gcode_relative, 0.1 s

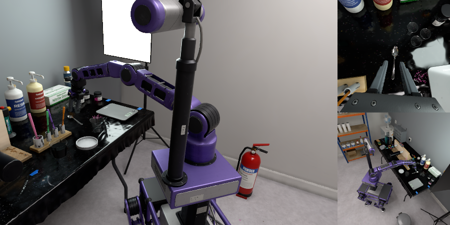R 657 461 845, 32 21 -92, 54 -84 0, 34. Camera -674 419 1444, 84 -34 -43, -34 -94 7

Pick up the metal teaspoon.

G91 G1 X0.6 Y0.5 Z-2.8
